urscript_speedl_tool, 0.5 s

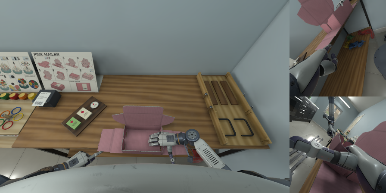R 69 747 172, -48 88 2, -88 -48 2, 69, tips 122 1 31, 20 85 125, 4 85 125, -12 85 122, -29 92 108. L -326 801 92, 18 97 16, -74 24 -63, 0, tips 26 -83 88, 26 -143 97, 6 -40 64, -9 -38 59, -21 -37 55. Base. Head 0 54. Camera 1525, 0 81 58, 100 0 0

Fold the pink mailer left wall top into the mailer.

speedl(in_tool([0.000, 0.000, 0.000, 0.00, 0.00, 0.00]), a=5) # right
rq_move(81) # right
set_thumb([0.000, 0.000, 0.000]) # right
set_index([0.000, 0.000, 0.000]) # right
set_middle([-0.004, 0.001, -0.003]) # right
set_ring([0.000, 0.000, 0.000]) # right
set_little([0.000, 0.000, 0.000]) # right
speedl(in_tool([-0.021, -0.079, -0.110, 0.08, 0.09, 0.35]), a=5) # left
rq_move(255) # left
set_thumb([0.000, 0.000, 0.000]) # left
set_index([0.003, -0.001, -0.003]) # left
set_middle([0.000, 0.000, 0.000]) # left
set_ring([0.000, 0.000, 0.000]) # left
set_little([0.000, 0.000, 0.000]) # left
set_base([0.000, 0.000, 0.000])
set_head([0.00, 0.00])
